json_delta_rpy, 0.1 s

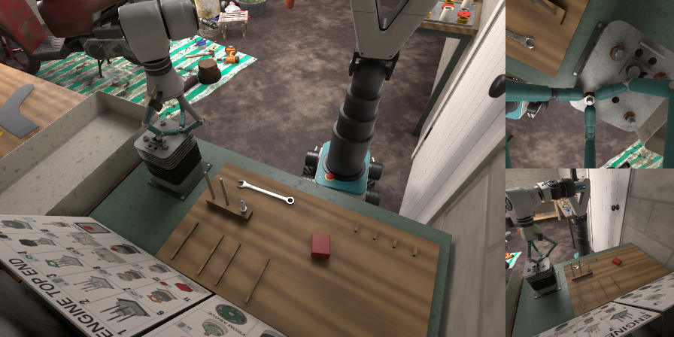R 470 -456 145, 0 0 -100, -21 -98 0, 17, tips 0 -15 167, 13 7 167, -13 8 167. Base. Camera 905 -74 662, -57 -25 -78, -32 94 -7

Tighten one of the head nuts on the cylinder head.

{"arm": {"position": {"x": 1.4, "y": -2.7, "z": 8.4}, "rotation": {"roll": 0.0, "pitch": 0.1, "yaw": 3.0}, "index": {"index_x": -0.4, "index_y": 1.1, "index_z": -0.3}}}
